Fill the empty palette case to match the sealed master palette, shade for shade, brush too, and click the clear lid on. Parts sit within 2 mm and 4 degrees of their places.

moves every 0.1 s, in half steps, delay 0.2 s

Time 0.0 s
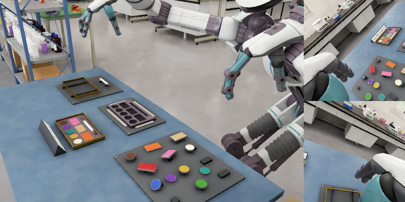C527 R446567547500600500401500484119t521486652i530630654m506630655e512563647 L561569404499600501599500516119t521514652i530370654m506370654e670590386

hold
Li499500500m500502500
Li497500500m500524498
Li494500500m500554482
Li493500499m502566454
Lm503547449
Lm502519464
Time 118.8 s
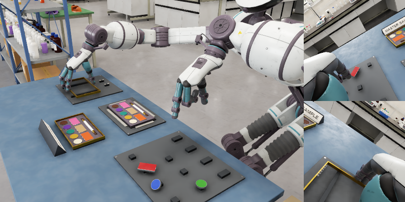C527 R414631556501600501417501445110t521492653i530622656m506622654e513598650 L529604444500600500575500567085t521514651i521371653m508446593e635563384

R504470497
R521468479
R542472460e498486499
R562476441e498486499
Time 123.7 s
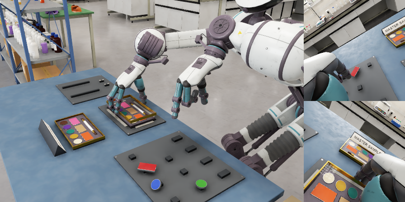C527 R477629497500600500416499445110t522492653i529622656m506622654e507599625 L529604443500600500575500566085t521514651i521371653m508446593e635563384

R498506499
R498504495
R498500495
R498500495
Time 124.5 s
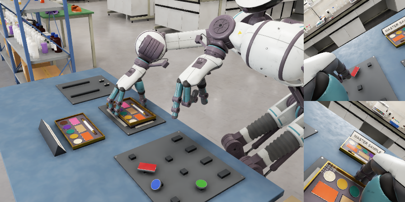C527 R477632496500600501416500445110t521491653i529622656m506622654e507600624 L529604444500600500575500567085t521514651i521371653m508446593e635563384

hold
hold
hold
Rt500530503i500482503m500487500
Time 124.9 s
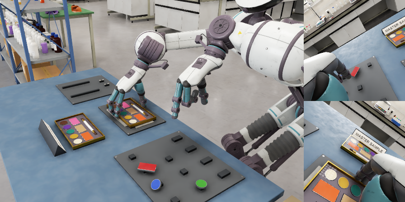C527 R477632496500600502416501445112t521490653i530623656m506622654e507600623 L529604443500600500575500567085t521514651i521371653m508446593e635563384

Rt500510502i500494501m500496500
R500502500t500499500i500501500m500501500
hold
Rm500501500
Rt500501500i499500500m500501500
Rt500499499i500501499m500503500
Rt500497499i500503499m500507500
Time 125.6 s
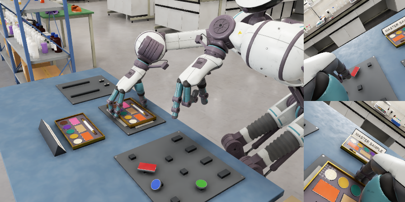C527 R477632496500600502416501445115t521489653i529625655m506624654e507600623 L529604444500600500575500567085t521514651i521371653m508446593e635563384

Ri501504498m500507500
Rt501498500i501506498m500504500
Rt501500500i501507498
Ri501507497
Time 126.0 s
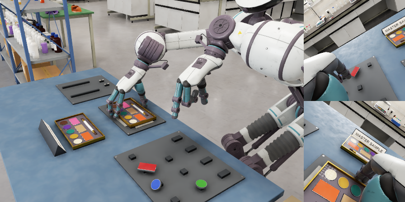C527 R477633496500600502416501446119t521485651i530625655m506631654e507600623 L529604443500600500575500567085t521514651i521371653m508446593e635563384

Ri500503499m500499500
hold
Ri500498501
R500498500
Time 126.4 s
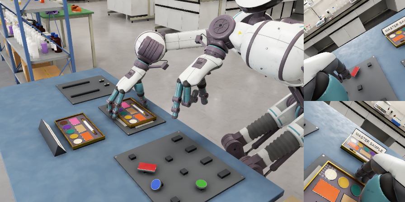C527 R477633496500600502416501446119t522486651i530631653m506630654e507600623 L529604443500600500575500567085t521514651i521371653m508446593e635563384

R500496500
R500488500
R500480500
R502478501498498499500
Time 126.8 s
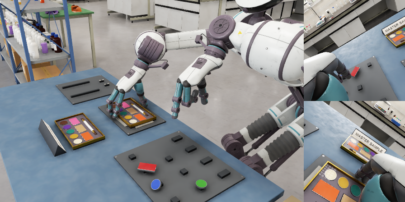C527 R477631496500600502416501445119t522486651i530630654m506630654e507599623 L529604443500600500575500567085t521514651i521371653m508446593e635563384

R501480503496498500500
R501488503
hold
hold
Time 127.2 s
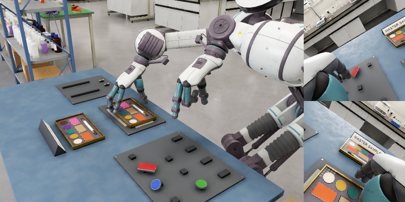C527 R477628497500600500417500445119t522486651i530630654m506630654e507598624 L529604444500600500575500566085t521514651i521371653m508446593e635563384

hold
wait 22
Rt500505501i500499500m500499500
Rt500508502i500496501m500495500
Rt500511502i500493501m500492500
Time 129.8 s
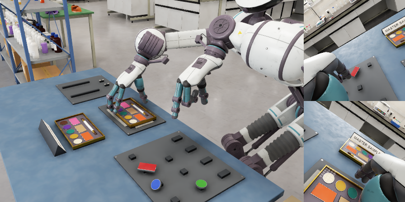C527 R477628496500600500417500445119t522487652i530629654m506630654e507598624 L529604444500600500575500567085t521514651i521371653m508446593e635563384

Rt500510501i500493500m500490500
Ri500495500m500494500
Ri500496500m500495500
R500502500t499495499m500499500
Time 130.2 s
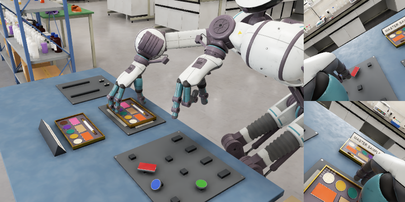C527 R477628496500600500417500445100t522499655i530620655m506620654e507598624 L529604443500600500575500567085t521514651i521371653m508446593e635563384

R500504500t500508501i500488501m500493500
R500510500t500498499i500498500m500498500
R500514500
R500522500t500496498
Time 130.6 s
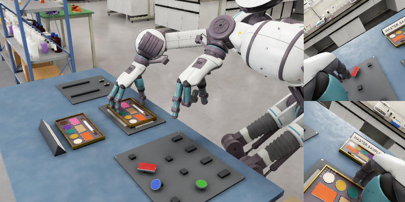C527 R477629496500600500417500445090t522503655i530612655m506615654e507599624 L529604443500600500575500567085t521514651i521371653m508446593e635563384

R500528500t500502500i500497500m500499500e502508501
R500536500t500513502i500491501m500496501e503510504
R500540500t500515502i500490501
R499542502t501510501i500496500m500497501
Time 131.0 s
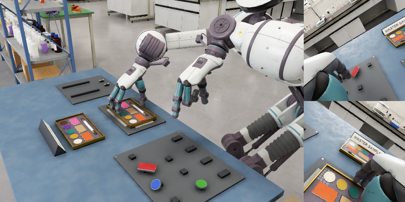C527 R477630496498600499417498445094t521499654i530612655m506615653e507599625 L530603444500600500575500566085t521514651i521371653m508446593e635563384

R497540501t501508501i500495500m500493502
R497528501t501507501
R497514501t501506501i500496500m500494502
R499500502t501504500i500498500
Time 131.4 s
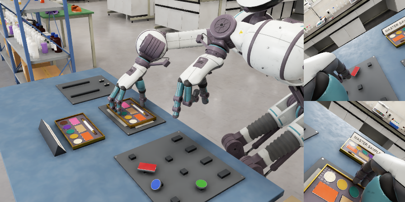C527 R477630496498600499417498445093t521500654i530611655m505615653e507599624 L530603444500600500575500567085t521514651i521371653m508446593e635563384

R499488502t500502500i500499500m500496501
R502488501i500503500m500501500
R500490500t500497499i500506500m500505500
Rt500497499
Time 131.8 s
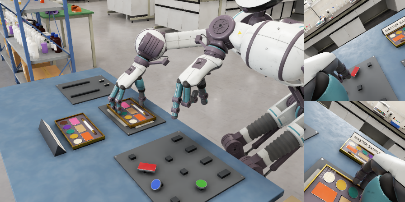C527 R477628496500600500417500445089t521502654i530612655m505613654e507598624 L529604444500600500575500567085t521514651i521371653m508446593e635563384

hold
hold
hold
hold
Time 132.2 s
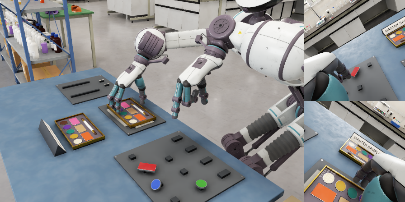C527 R477628496500600500417500445096t521500653i530616655m505616655e507598624 L529604443500600500575500567085t521514651i521371653m508446593e635563384

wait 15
R497480510t500499500i500501500m500501500
R493456523t500496500i500505500m500505500e498472517
R488434539t500492500i500508500m500508500e499460529
R484426550t500491500m500510500e502460537
R482422560t500491499i500508499m500510500e506460543
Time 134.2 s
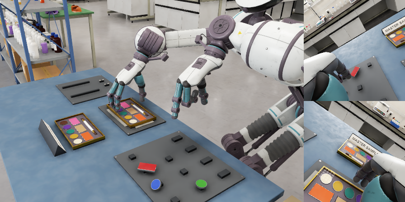C527 R476620500500600500417500445105t521495653i530621655m505621655e506594627 L529604443500600500575500567085t521514651i521371653m508446593e635563384

R480428564i500506499
R480436564
R482450560
R484464550
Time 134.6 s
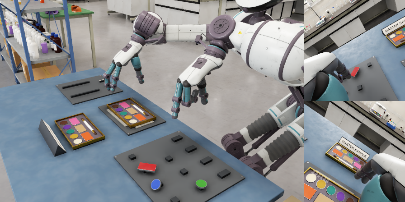C527 R472605513500600500417500445119t521487652i530629654m505630655e508587637 L529604444500600500575500566085t521514651i521371653m508446593e635563384

R488480539
R491492522
hold
hold
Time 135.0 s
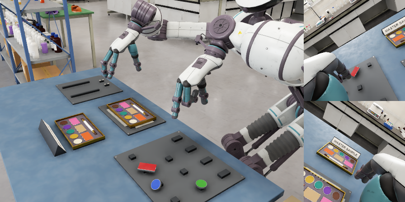C527 R470600521500600500417500445119t521486652i530627654m505630655e510585643 L529604444500600500575500566085t521514651i521371653m508446593e635563384

hold
hold
hold
hold
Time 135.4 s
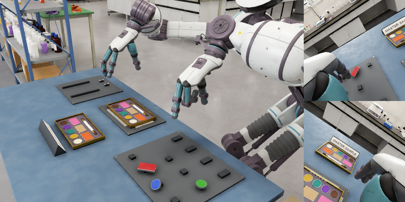C527 R470600521500600500417500445119t521486652i530627654m505630655e510585643 L529604443500600500575500567085t521514651i521371653m508446593e635563384

hold
hold
hold
hold
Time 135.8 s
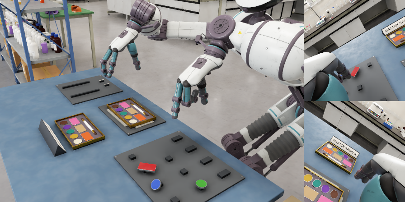C527 R470600521500600500417500445119t521486652i530627654m505630655e510585643 L529604444500600500575500567085t521514651i521371653m508446593e635563384

hold
hold
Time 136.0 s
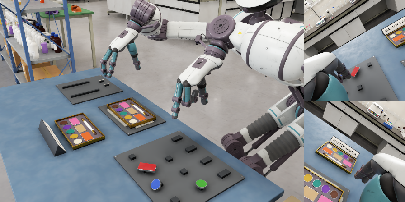C527 R470600521500600500417500445119t521486652i530627654m505630655e510585643 L529604443500600500575500567085t521514651i521371653m508446593e635563384

hold
hold
hold
hold
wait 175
done
